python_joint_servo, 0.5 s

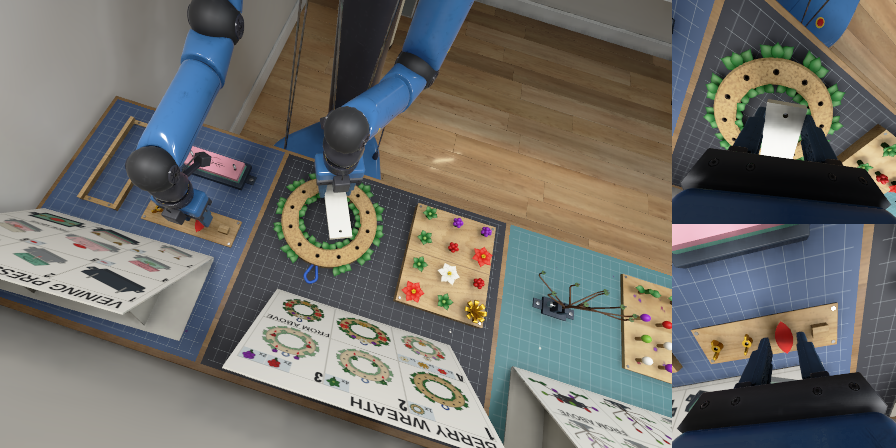R joints -17 32 60 0 -92 5, 597 -53 49, -1 0 -100, -22 98 0, 36. L joints -5 -5 120 0 -115 42, 387 189 98, 0 0 -100, -60 80 0, 50. Torso joints 723. Base. Camera 693 300 758, -33 -9 -94, -50 86 9
right.servo_j([-0.302, 0.559, 1.046, 0.005, -1.609, 0.081])
right.gripper.move(0.036)
left.servo_j([-0.089, -0.090, 2.094, -0.002, -2.004, 0.730])
left.gripper.move(0.050)
torso.move(0.723)
base.move(0.000, 0.000, 0.000)

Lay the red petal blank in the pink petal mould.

right.servo_j([-0.302, 0.568, 0.973, 0.005, -1.544, 0.080])
left.servo_j([-0.090, -0.091, 2.096, -0.003, -2.004, 0.731])
left.gripper.move(0.040)
